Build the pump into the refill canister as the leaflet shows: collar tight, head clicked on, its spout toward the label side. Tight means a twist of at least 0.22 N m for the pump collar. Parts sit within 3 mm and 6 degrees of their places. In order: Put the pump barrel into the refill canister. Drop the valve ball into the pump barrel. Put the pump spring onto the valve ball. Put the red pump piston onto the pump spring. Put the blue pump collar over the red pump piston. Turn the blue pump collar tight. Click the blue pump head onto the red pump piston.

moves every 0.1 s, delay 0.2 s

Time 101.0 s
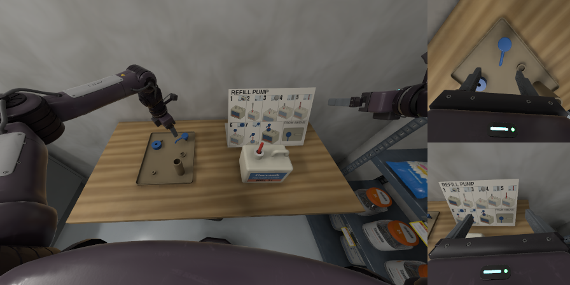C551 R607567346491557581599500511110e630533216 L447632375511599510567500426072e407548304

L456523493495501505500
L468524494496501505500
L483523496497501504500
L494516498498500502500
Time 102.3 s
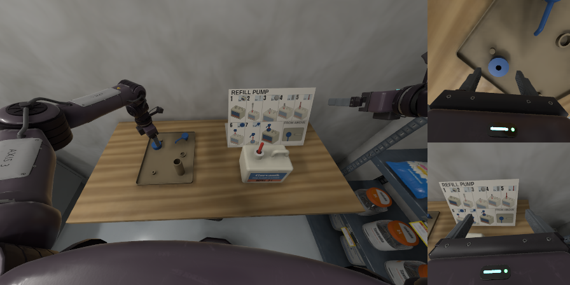C551 R607567346491557581599500511110e630533216 L425648372501600500566500425072e408553304

hold
L499506498500500500493
L498513499
L498516499
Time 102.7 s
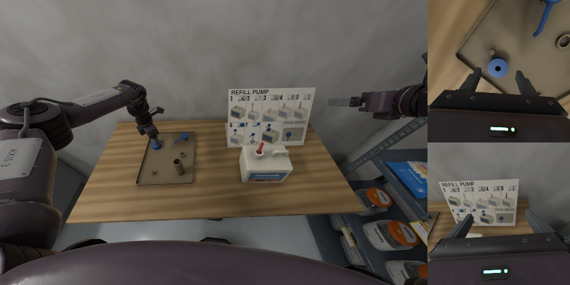C551 R607567346490557581599500511110e630533216 L425648372501600500566500425072e408553304

L499515499
L500514498
L499511499
L499506498
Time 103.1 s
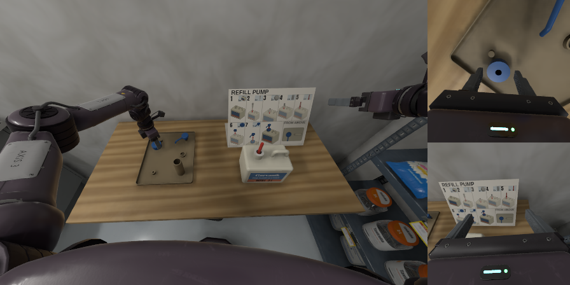C551 R607567346491557581599500511110e630533216 L425654372501600500566499425065e410557305

hold
hold
hold
hold
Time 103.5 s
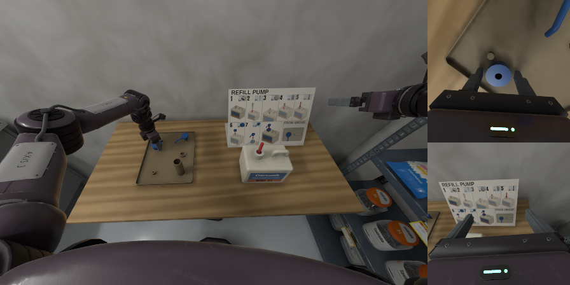C551 R607567346491557581599500511110e630533216 L425658372500600500566499425065e411559305

L500500499500500500460
L500500499500500500460
L499499498500500500460
L499499498
hold
L500499499500500500460
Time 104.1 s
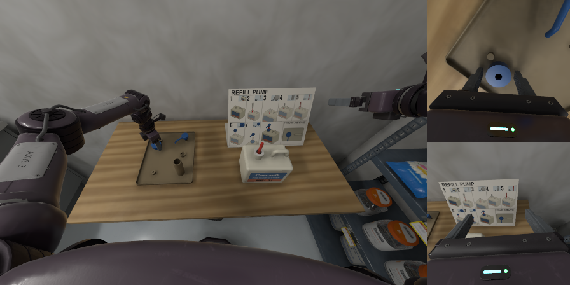C551 R607567346491557581599500511110e630533216 L425658372500600500566499425065e411559305

L500499499500500500490
L500499498501500500490
L500493498501500500490
L501481499
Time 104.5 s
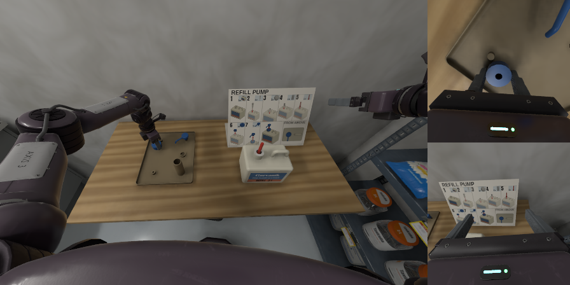C551 R607567346491557581599500511110e630533216 L425658373500600500566499425050e412559305

L508469500500500499500
L519462500501500498500
L531463500e506477504
L541470500501500499500e513479509
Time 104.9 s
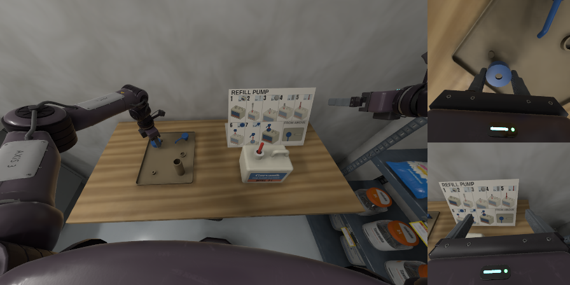C551 R607567346491557581599500511110e630533216 L426650373501600501566500425050e409555304

L548475500501500499500e518482510
L550479498501500498500e518487509
L549479496501500498500e518490508
L548479494502500498500e521486508
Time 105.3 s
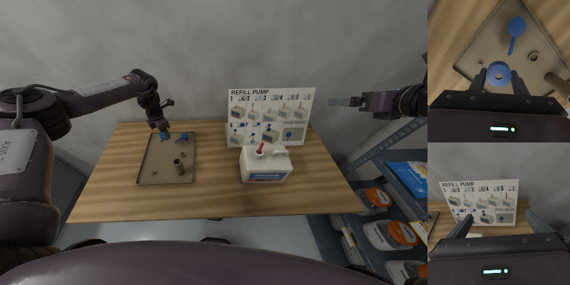C551 R607567346491557581599500511110e630533216 L443637373503600503566500425050e412546307

L548479492e521486507
L548479489501501498500e522484506
L548479487501501498500e522484505
L546479486502500498500e522488505
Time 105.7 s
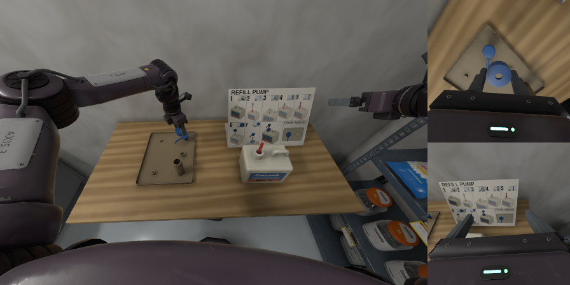C551 R607567346491557581599500511110e630533216 L465628371505600505566500425050e419540309

L546479484e522486503
L545478482501500498500e523484502
L544478480501500498500e522486501
L543479478501500498500e522489501
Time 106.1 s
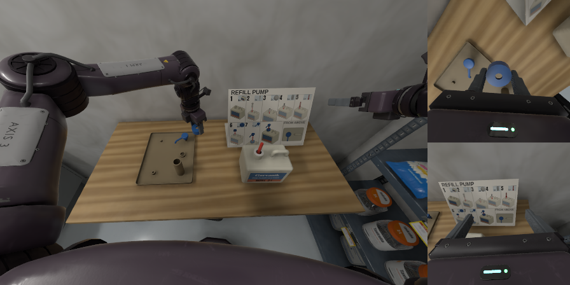C551 R607567346491557581599500511110e630533216 L487619365508599507566500425050e428533311

L543479475502500498500e524484499
L542479474502500498500e524483497
L540479472501500498500
L539479471501500498500e525486496
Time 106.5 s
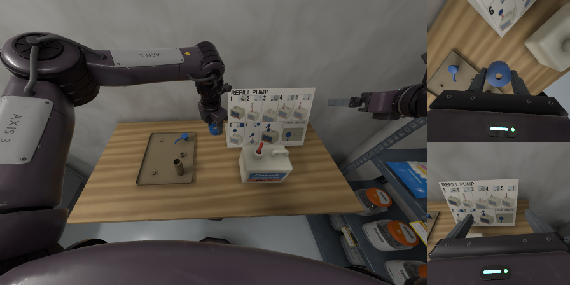C551 R607567346491557581599500511110e630533216 L507609356510599509566500425050e437526310

L538480469e526482493
L537480468501500498500e526486493
L536483466501501498500
L534487466502500498500
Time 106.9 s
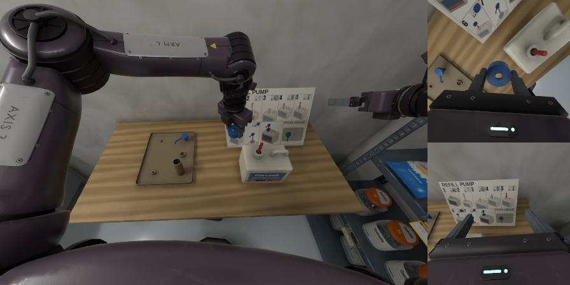C551 R607567346491557581599500511110e630533216 L524600343512599511566500425050e447518308

L526497473
L514510484501500499500
L505514493
hold
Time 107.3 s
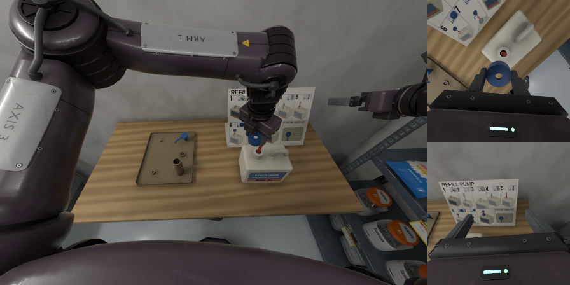C551 R606566346490557581599500511110e630533216 L539595330514598514566501425050e456515306

L498501499
hold
hold
hold
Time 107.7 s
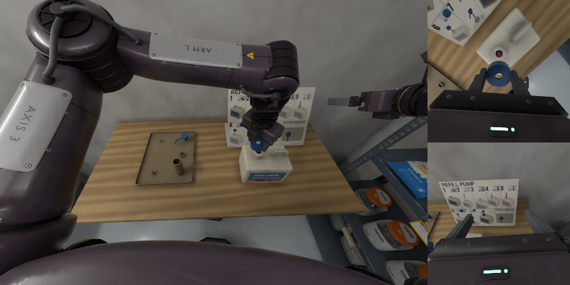C551 R606567346490557581599500511110e630533216 L541599328515598514566500425050e458517307

hold
hold
L497500499
hold
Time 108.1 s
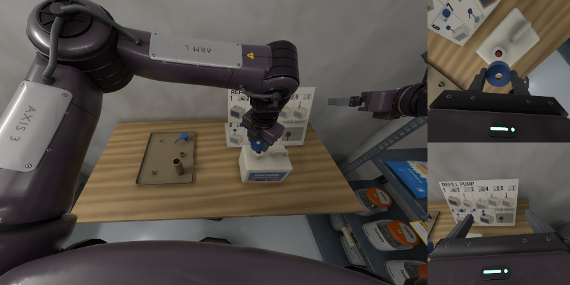C551 R606566346490557581599500511110e630533216 L541599328515598514566500425050e458517307

L498499499
hold
hold
Le501506503
Le500513506
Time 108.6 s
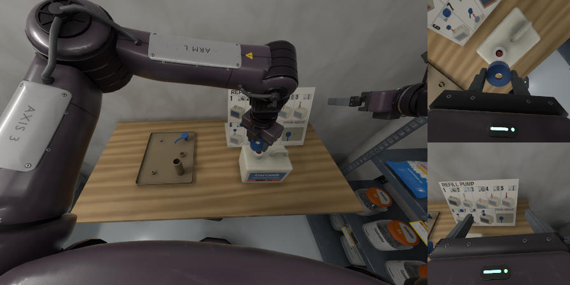C551 R606566346490557581599500511110e630533216 L540599328515598514566500425050e457517307

L499500500e501515506
L504501504e509512503
L511502510e517506499
L515506513
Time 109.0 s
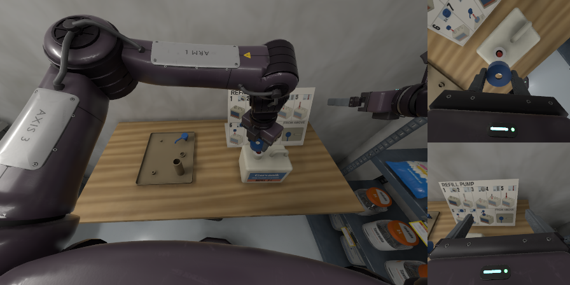C551 R606567346491557581599500511110e630533216 L541600329516598514566500425050e457522309

L515510513500500501500
L509514508
L502515503
L498511500500500499500
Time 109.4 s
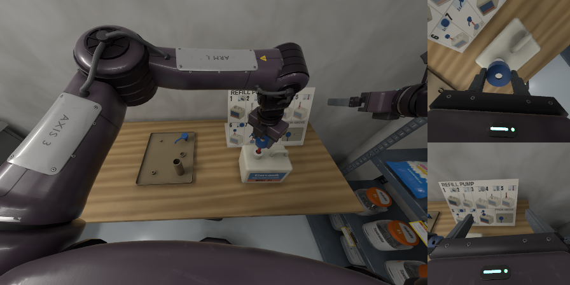C551 R607567346491557581599500511110e629533216 L547603335514598513566501425050e465525308

L497507499
L498504499
L500502499
L501502499
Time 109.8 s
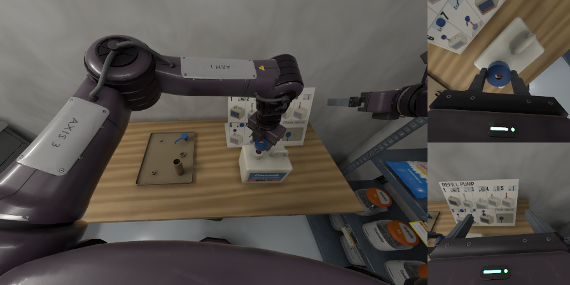C551 R606567346490557581599500511110e630533216 L547608335515598513566500425050e466528309

L499505498
L496510497502500498500
L495515495504500496500
L495515494503500496500
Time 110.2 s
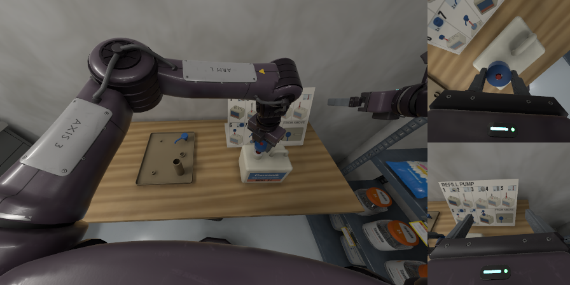C551 R606567346490557581599500511110e629533216 L548610335515598513566500425050e466529309

L495511495502500497500
L497508498
L499506499
L501504500
